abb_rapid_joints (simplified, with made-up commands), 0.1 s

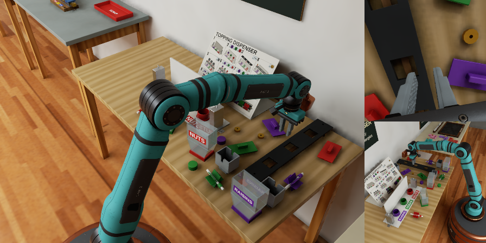R joints 5 20 87 0 73 -9, 845 -67 90, -1 1 -100, -7 100 1, 25. Base. Camera -52 -683 1000, 41 65 -64, 82 -56 -4
MoveAbsJ [4.9,20.3,87.4,0.4,72.6,-9.0], v10, fine, tool0;
g_MoveTo 25.2;
Set_base [0.0,0.0,0.0];

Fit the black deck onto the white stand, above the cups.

MoveAbsJ [5.7,21.2,88.4,0.2,70.0,-9.6], v200, fine, tool0;
Set_base [0.1,-0.2,0.0];
